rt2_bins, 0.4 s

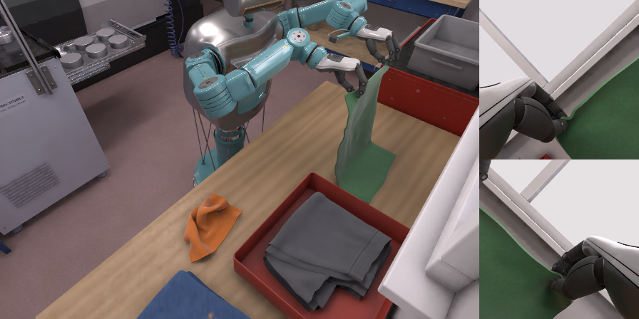R 603 -107 367, 58 8 -81, 80 11 59, 0, tips 15 43 123, 23 54 125, 5 54 125. L 603 110 369, 60 1 -80, -80 -3 -60, 0, tips 12 -44 122, 18 -57 125, 3 -55 124. Base. Camera 817 -874 867, -44 51 -74, 76 65 0

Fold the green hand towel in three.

0 104 130 104 125 154 130 255 128 128 128 128 128 128 128 128 128 104 133 104 127 153 129 255 128 128 128 128 128 128 128 128 128 128 128 128
